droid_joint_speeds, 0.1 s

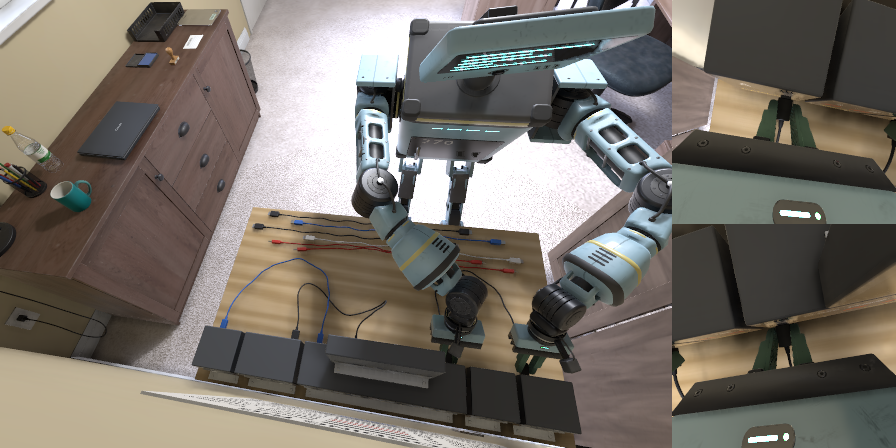R joints 118 -1 -105 53 -106 62 -119, 703 6 61, 48 1 -88, 1 -100 0, 19. L joints 127 26 -116 76 -102 53 -122, 697 186 62, 47 0 -88, 0 -100 -1, 19. Torso joints 381. Base. Camera 843 -183 932, -48 -15 -86, -16 98 -8

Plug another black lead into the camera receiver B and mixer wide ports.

[-0.03, -0.08, 0.02, -0.18, 0.04, -0.02, -0.11, 1.00, -0.01, -0.01, 0.00, -0.03, 0.01, -0.01, -0.03, 1.00, 0.000, 0.000, 0.000, 0.00]
